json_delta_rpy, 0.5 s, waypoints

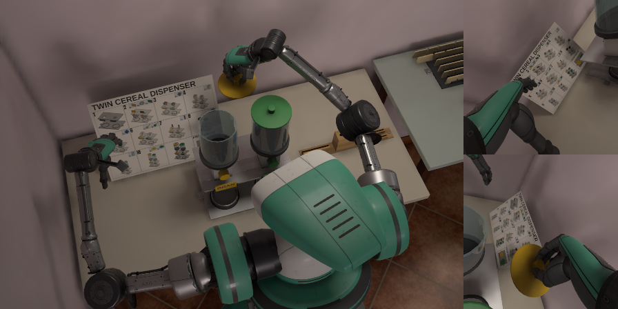R 587 21 1165, 0 0 -100, 72 70 0, 13, tips 14 33 124, 21 62 126, 4 61 125, -13 56 122, -28 58 109. L 468 442 1057, 0 1 -100, -90 43 0, 96, tips 15 26 115, 21 -120 115, 4 -120 116, -12 -121 113, -28 -116 93. Base. Camera -397 289 2464, 49 -12 -86, -27 -96 -2

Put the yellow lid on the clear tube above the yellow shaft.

{"right": {"position": {"x": -86.4, "y": 57.6, "z": 66.8}, "rotation": {"roll": 0.5, "pitch": 0.3, "yaw": 19.7}, "grip": 0.00, "thumb": {"thumb_x": 1.3, "thumb_y": 10.5, "thumb_z": -2.9}, "index": {"index_x": -0.2, "index_y": -7.9, "index_z": -1.8}, "middle": {"middle_x": 0.3, "middle_y": -2.2, "middle_z": -0.8}, "ring": {"ring_x": 0.0, "ring_y": 0.8, "ring_z": 0.0}, "little": {"little_x": 0.1, "little_y": 0.0, "little_z": 0.0}}, "left": {"position": {"x": 0.0, "y": 0.2, "z": -0.1}, "thumb": {"thumb_x": -0.1, "thumb_y": 0.2, "thumb_z": -0.1}, "index": {"index_x": 0.0, "index_y": 0.2, "index_z": 0.1}, "middle": {"middle_x": 0.1, "middle_y": -0.1, "middle_z": -0.4}, "ring": {"ring_x": 0.1, "ring_y": 0.0, "ring_z": 0.0}, "little": {"little_x": -0.1, "little_y": -0.9, "little_z": -0.4}}, "base": {"forward": 0.0, "left": 0.1, "turn_left": 0.0}}
